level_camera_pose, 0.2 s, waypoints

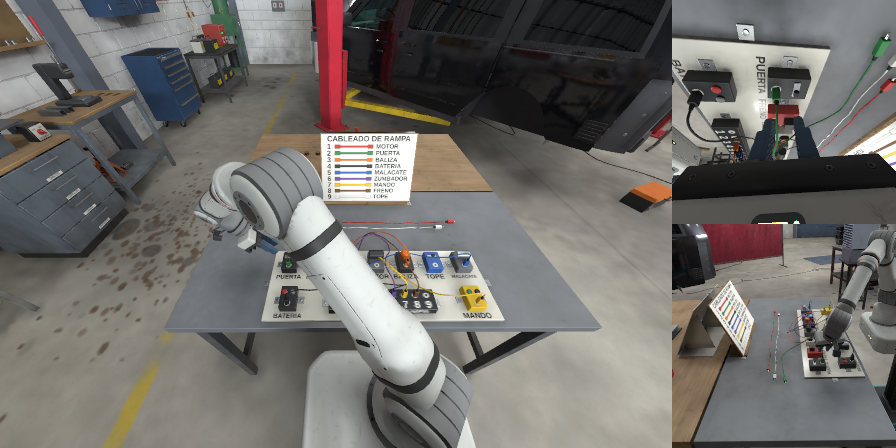R -204 579 458, 52 85 10, -18 0 98, 24. Base. Head 0 46. Camera 1561, 0 72 70, 100 0 0
R449645364552585510482500598024 B500500500 E500500

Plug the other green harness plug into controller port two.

R449633371542590507484500599024
